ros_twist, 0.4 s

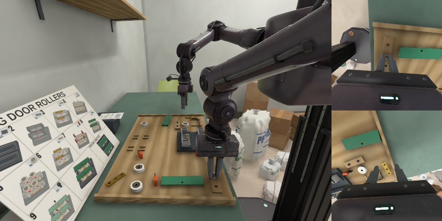R 425 -269 903, 0 0 -100, -26 -97 0, 45. L 353 203 853, 0 0 -100, 100 0 0, 11. Base. Camera 459 624 1221, 7 -93 -36, -100 -7 -4

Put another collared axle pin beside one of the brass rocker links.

right_twist: {linear: {x: 0.000, y: 0.000, z: 0.000}, angular: {x: 0.00, y: 0.00, z: 0.00}}
right_gripper: {position: 0.045}
left_twist: {linear: {x: 0.000, y: 0.000, z: 0.010}, angular: {x: 0.00, y: 0.00, z: 0.00}}
left_gripper: {position: 0.000}
cmd_vel: {linear: {x: 0.000, y: 0.000}, angular: {z: 0.000}}
